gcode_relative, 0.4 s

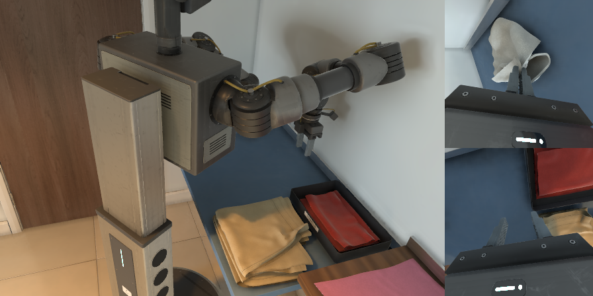R 466 -247 192, 0 0 -100, -52 -86 0, 50. L 664 116 86, 63 23 -74, -69 -26 -67, 4. Base. Camera -611 -677 924, 67 49 -56, 62 -78 5

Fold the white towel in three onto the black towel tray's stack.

T1 G91 G1 X-1.1 Y-3.0 Z-0.7
T2 G91 G1 X0.3 Y-3.9 Z0.1 A0.0 B0.0 C-0.2 S1.8
